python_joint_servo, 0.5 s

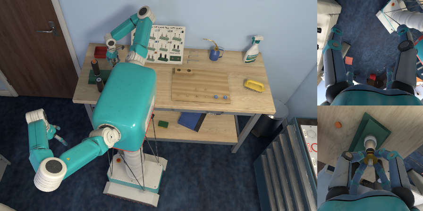R joints 47 111 -72 132 90 -59 -56, 267 -464 176, 0 0 -100, -1 100 0, 26, tips 0 -19 123, 21 0 123, 0 21 123, -20 0 123. L joints 149 90 -129 133 -57 80 -35, 291 308 393, 0 1 -100, 1 -100 -1, 126, tips 0 73 123, 73 0 123, 0 -73 123, -73 0 123. Torso joints 597. Base. Camera -323 746 1552, 11 -55 -83, -97 -23 3
right.servo_j([0.827, 1.945, -1.261, 2.300, 1.571, -1.031, -0.980])
right.gripper.move(0.026)
right.move_thumb(0.000, -0.019, 0.123)
right.move_index(0.021, 0.000, 0.123)
right.move_middle(0.000, 0.021, 0.123)
right.move_ring(-0.020, 0.000, 0.123)
left.servo_j([2.609, 1.578, -2.245, 2.318, -0.989, 1.399, -0.611])
left.gripper.move(0.126)
left.move_thumb(0.000, 0.073, 0.123)
left.move_index(0.073, 0.000, 0.123)
left.move_middle(0.000, -0.073, 0.123)
left.move_ring(-0.073, 0.000, 0.123)
torso.move(0.597)
base.move(0.000, 0.000, 0.000)

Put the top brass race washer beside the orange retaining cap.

right.servo_j([0.871, 2.006, -1.213, 2.309, 1.671, -1.091, -1.035])
right.gripper.move(0.012)
right.move_thumb(0.000, -0.017, 0.123)
right.move_index(0.018, 0.000, 0.122)
right.move_middle(0.000, 0.018, 0.122)
right.move_ring(-0.017, 0.000, 0.122)
left.servo_j([2.608, 1.577, -2.245, 2.318, -0.988, 1.399, -0.611])
